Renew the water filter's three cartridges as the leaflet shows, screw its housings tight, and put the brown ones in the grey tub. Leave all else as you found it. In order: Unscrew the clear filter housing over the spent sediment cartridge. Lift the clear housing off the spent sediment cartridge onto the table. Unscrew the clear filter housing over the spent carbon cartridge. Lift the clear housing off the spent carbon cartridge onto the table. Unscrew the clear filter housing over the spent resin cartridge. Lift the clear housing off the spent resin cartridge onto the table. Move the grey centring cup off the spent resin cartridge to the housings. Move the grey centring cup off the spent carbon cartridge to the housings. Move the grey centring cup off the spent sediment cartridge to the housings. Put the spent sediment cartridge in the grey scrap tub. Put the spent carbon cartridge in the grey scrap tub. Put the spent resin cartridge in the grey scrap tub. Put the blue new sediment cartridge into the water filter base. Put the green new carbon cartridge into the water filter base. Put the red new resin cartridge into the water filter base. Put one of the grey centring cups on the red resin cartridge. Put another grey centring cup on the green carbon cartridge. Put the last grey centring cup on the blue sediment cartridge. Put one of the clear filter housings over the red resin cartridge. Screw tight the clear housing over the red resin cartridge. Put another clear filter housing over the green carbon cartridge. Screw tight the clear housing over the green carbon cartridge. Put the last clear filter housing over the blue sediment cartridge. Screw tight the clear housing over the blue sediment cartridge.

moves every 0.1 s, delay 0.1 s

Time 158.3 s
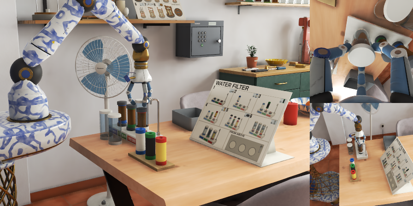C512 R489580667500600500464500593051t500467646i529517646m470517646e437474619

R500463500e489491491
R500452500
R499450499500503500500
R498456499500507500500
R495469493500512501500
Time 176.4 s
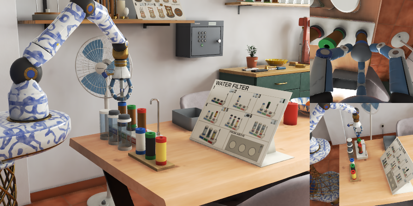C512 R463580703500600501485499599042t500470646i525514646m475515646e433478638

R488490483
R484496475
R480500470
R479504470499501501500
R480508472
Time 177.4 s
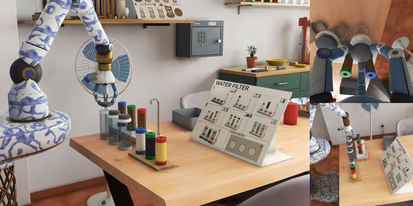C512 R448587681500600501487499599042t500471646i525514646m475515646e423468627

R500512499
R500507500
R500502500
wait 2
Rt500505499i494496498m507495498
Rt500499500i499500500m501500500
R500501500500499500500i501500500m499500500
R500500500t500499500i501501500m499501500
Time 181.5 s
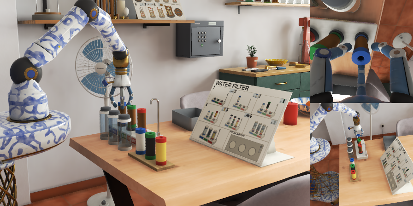C512 R464592704501600500485500599046t500469647i527516647m473516647e436484642

Rt500505500i495497500m505497500
R500500500500499500500t500503499i495497498m505497498
R500499500t500512496i484491493m516491493
R500493500t500517492i478487488m522487488
R500486499t500516493i481489490m520489490
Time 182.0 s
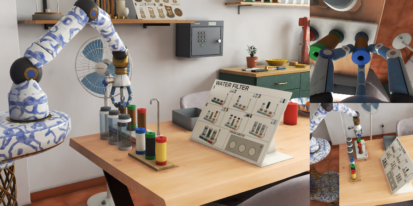C512 R464592704501600500484500599034t500475646i521512646m478512646e436483641

R500480499t500514494i483490491m518490491
R501476500t500514494i482489491m519489491
R504475501500502501500t500516493i480488489m521488489
R509477501500503501500t500518492i478487487m524487487
R516480501500504500500t500519491i477486486m524486486
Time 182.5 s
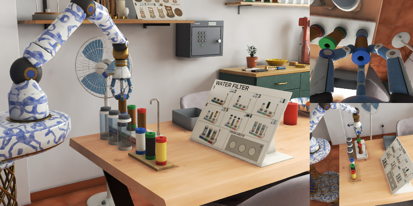C512 R465580704500600500486500599033t500475646i521512646m478512646e434480638

R523482501500505500500i477486487
R531484501500506500500
R537484501500507500500
R542484502500507500500
R544486502500507499500
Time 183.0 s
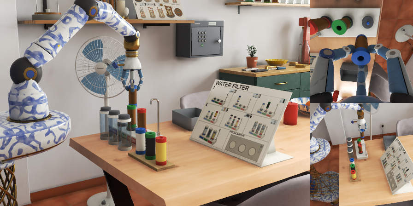C512 R482570704500600500497500600033t500475646i520512646m478512646e440485640

R537492502500506499500
R527496501500505500500
R514499500
R504500500500501499500
hold
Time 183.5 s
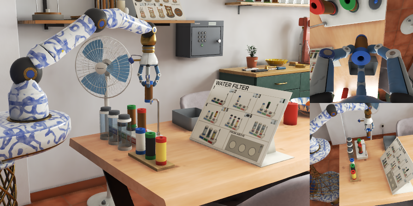C512 R497567705499600500506500600033t500475646i520512646m478512646e445494643

hold
hold
B501505499
B503513496
B505521493
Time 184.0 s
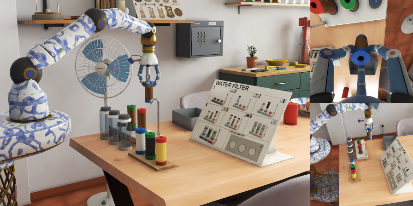C512 R496567706500600500506500600033t500475646i520512646m478512646e444493645

B506529490
B508538488
B510545486
B511550484
B512555482
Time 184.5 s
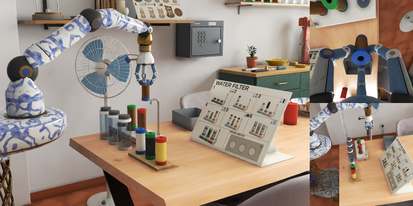C512 R491567718500600500511500599033t500475646i520512646m478512646e435493661

B513558482
B513559481
B513560481
B513560481
B513557482
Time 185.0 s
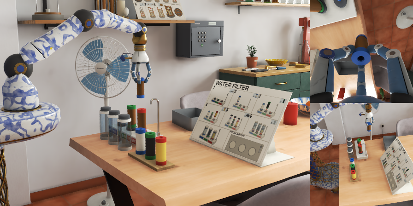C512 R484567739500600500518500598033t500475646i520512646m478512646e424493686

B512554483
B511549484
B510543486
B508535489
B506528491
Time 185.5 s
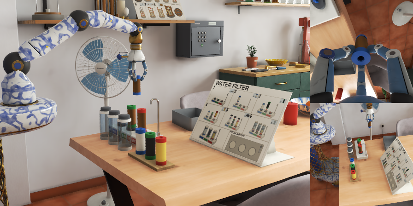C512 R479567757500600500524500597033t500475646i520512646m478512646e417493706

B504520494
B502511497
B502504497
B505505494
B510510488
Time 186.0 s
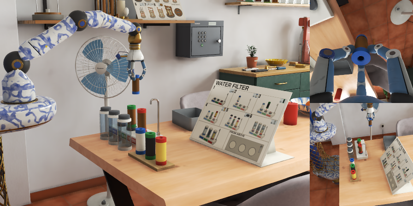C512 R479567761500600500526500597033t500475646i520512646m478512646e416493711

B515516482
B521521476
B526526470
B530531465
B534535460
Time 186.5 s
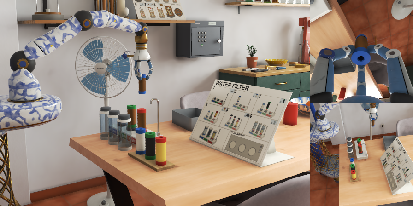C512 R490567763500600500534500594033t500475646i520512646m478512646e424493720

Rt500520491i478485487m525486486 B538537456
B540539454
B542541452
B543543451
B543544451
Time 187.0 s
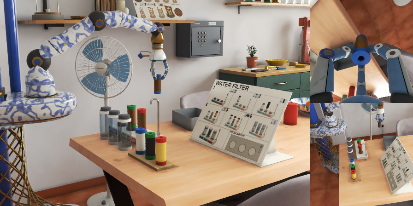C512 R512567765500600500550500587033t500475646i521512646m479512646e440493734

B542542452
B542541452
B539539455
B536536458
B533533462
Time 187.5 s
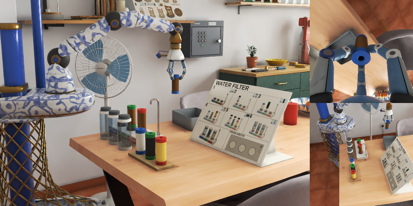C512 R535567763500600500565500576033t500475646i521512646m479512646e458493745

B529529467
B524525472
B519520477
B514515483
B508509490
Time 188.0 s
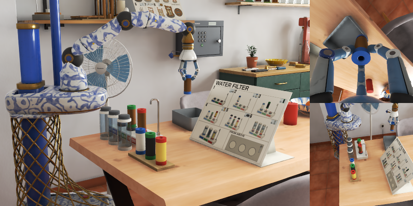C512 R549567759500600500573500568033t500475646i521512646m479512646e469493750

hold
hold
hold
hold
R506506493
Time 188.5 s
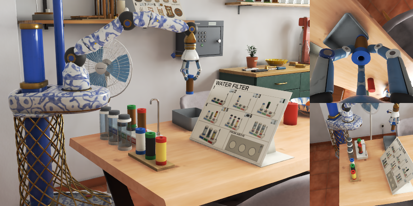C512 R550567759500600500574500568033t500475646i521512646m479512646e470493750

R511513486
R513517484500501500500
R511517485t500519491i478486487m523485486
R510517487
R509518489
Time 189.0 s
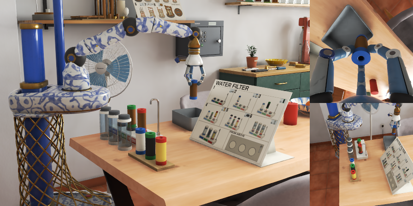C512 R556575752500600500574500567033t500475646i521512646m478512646e476504748

R506518493500501499500
R503516496t500520491i477486487m525485486
R501509498
hold
hold
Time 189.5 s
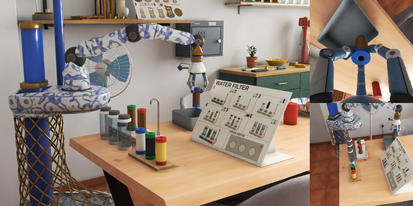C512 R558583749500600500575500566033t500475646i520512646m478512646e477508747

hold
hold
R500513500
R500527500500500501500
R501534500i478486488m524486487
R500534500
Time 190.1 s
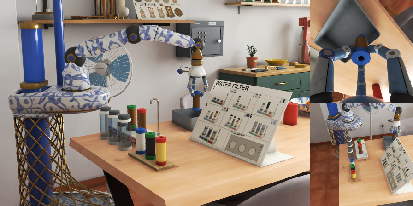C512 R558591749499600500575500566033t500475646i520512646m478512646e479513747

R500528500
R500520500
R499514500
R500511500
hold
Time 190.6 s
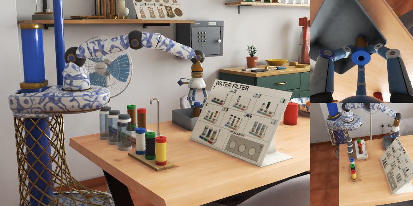C512 R558604749499600500575501566033t500475646i521512646m479512646e480518747

R500502500
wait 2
Rt500510496i488493495m512492495
R500502500500499500500t500499500i499500500m501500500
Ri501500500m499500500
R500501500t500499500i501501500m499501500
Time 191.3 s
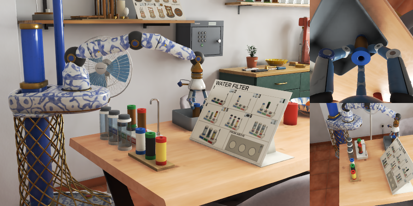C512 R558604749500600500574500567036t500474646i522513646m477513646e480518747

R500495500t500499500i502501500m499501500
R500487500t500498500i502501500m498501500
R500478500t500494500i506503500m495503500
R498472499i505503500
R493471495500503500500
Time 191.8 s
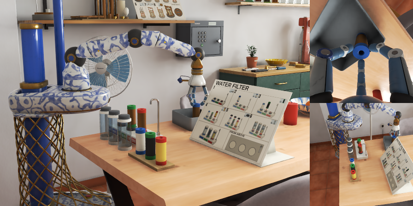C512 R558596749500600500574500567046t500468646i527515646m473515646e479513747

R486474489500506500500
R474480479500510500500
R463486471500512501500
R455490465500513501500
R451493462500514501500
